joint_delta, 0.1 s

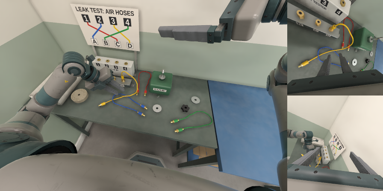R joints 76 26 -26 143 -110 87 18, 472 -4 1295, 51 81 -29, 83 -38 41, 128. L joints 25 47 -16 140 -110 99 84, 465 225 912, 29 -40 -87, 35 -80 48, 34. Torso joints 682. Camera 126 16 1397, 56 12 -82, 20 -98 0

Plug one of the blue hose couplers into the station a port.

R500500500500501500500500 L546508451481564519703500
